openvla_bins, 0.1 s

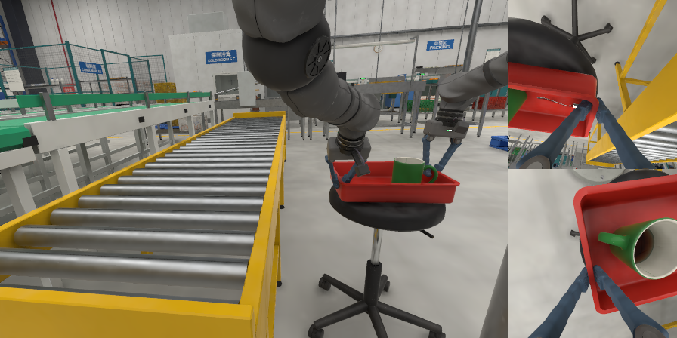R 564 12 780, -9 95 31, -99 -13 10, 3. L 258 41 733, 11 67 73, -99 0 15, 3. Camera 304, -5 -95 -30

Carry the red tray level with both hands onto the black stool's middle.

128 128 128 128 128 128 0 128 128 128 128 128 128 0
